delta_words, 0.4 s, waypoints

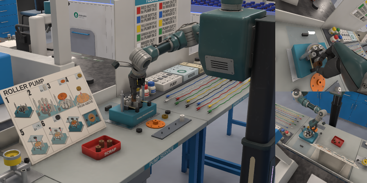R -19 628 1725, 1 100 1, -15 -1 99, 7, tips 15 31 124, 15 61 126, 6 45 63, -10 42 57, -22 41 51. Base. Camera 768, 0 33 94, 100 0 0

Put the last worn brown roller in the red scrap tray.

R left 54 down 21 near 118 ccw 29 close 7t501512496i502486496m500500500r500500500l501500500 B500500500
